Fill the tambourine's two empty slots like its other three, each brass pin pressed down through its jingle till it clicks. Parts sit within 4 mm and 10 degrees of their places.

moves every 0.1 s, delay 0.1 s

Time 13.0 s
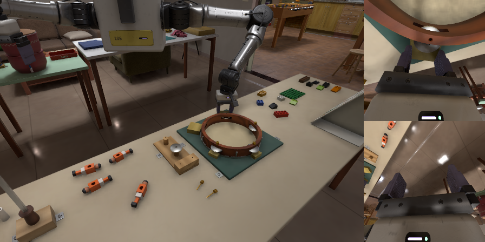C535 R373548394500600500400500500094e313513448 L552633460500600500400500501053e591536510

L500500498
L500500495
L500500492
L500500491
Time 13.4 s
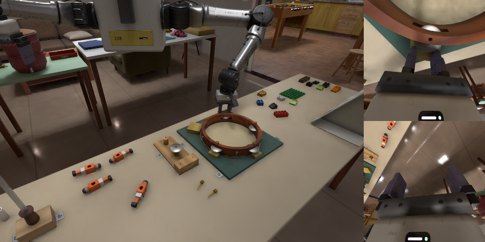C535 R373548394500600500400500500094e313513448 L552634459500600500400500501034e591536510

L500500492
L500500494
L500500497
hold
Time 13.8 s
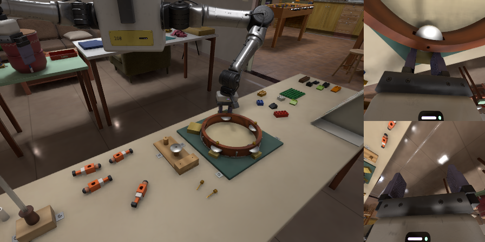C535 R373548394500600500400500500094e313513448 L552633455500600500400500501034e590536507

hold
L500495503
L500489506
L498484507500498500500
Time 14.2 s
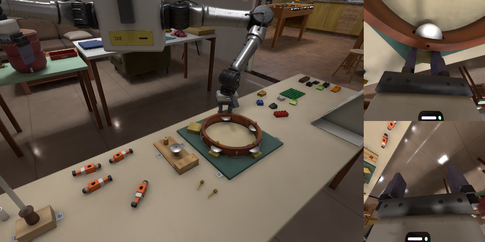C535 R373548394500600500400500500094e313513448 L552631457500600500400500501034e591536509

L493481504500496500529
L483483491500491500500
L474488476500485500500
L467491465500481500500
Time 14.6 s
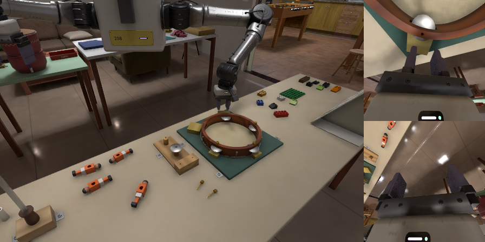C535 R373548394500600500400500500094e313513448 L546625453500600500401500488034e591536507

L464492461500479500500
L464493461500479500500
L463493460500479501500
L463494460500479500500
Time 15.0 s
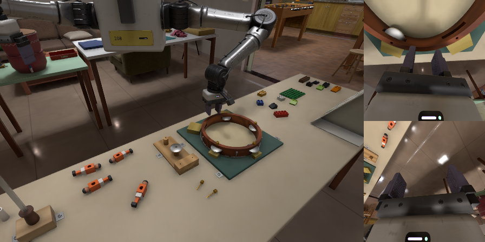C535 R373548394500600500400500500094e313513448 L531621437500600500409500459048e586538484

L463495460500479500500e478503447
L463497460500478500500e475503449
L463498460499478500500e472504452
L463501461499479500500
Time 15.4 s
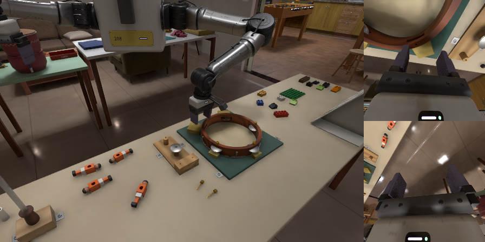C535 R373548394500600500400500500094e313513448 L515620419500600500426500432063e576540462

L463502460500479500500
L463502460500478500500
L464501460499479500500
L466503464499481500500e466507469
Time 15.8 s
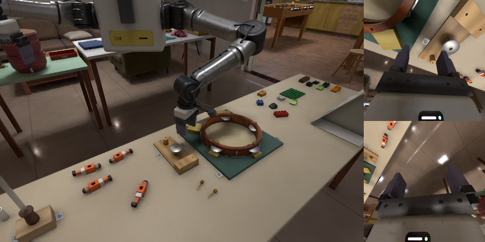C535 R373548394500600500400500500094e313513448 L500621402500600500451500413063e562544445

L471505469500483500500e469505474
L480506479500488501500
L490506488499494500500
L497505496499498500500
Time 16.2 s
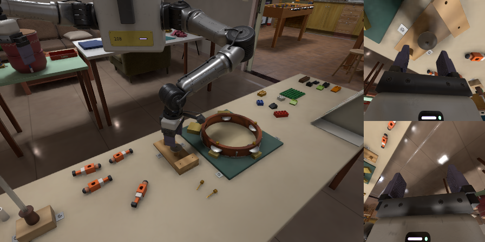C535 R373548394500600500400500500094e313513448 L491623392500600500468500405063e552546437

hold
hold
hold
L500505500
L500511500
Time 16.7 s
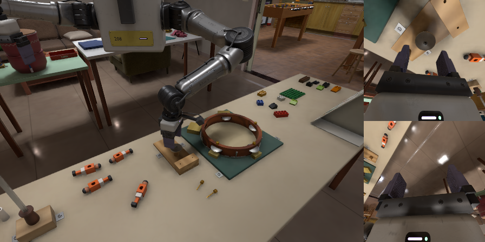C535 R373548394500600500400500500094e313513448 L491624392500600500468500405063e552547437

L500517500
L500518500
L500514500
L500510500500500500460
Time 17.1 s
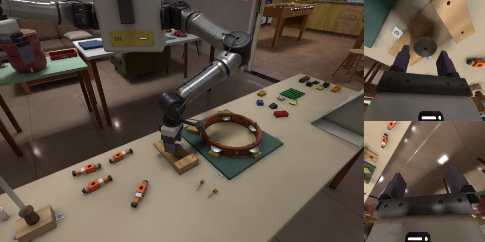C535 R373548394500600500400500500094e313513448 L491630392500600500468500405063e551550437

L500505500500500500460
L500502500500500500460
L500501500500500500460
L500500500500500500460
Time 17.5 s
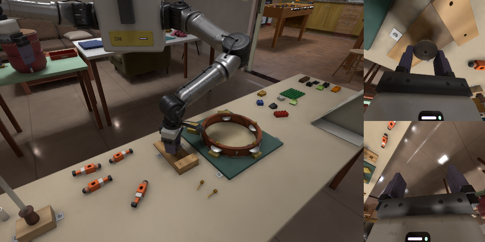C535 R373548394500600500400500500094e313513448 L491632392500600500468500405047e550552437

L500500500500500500490
L500500500500500500490
L500500500500500500490
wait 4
L500495500
L500489501
L503483504
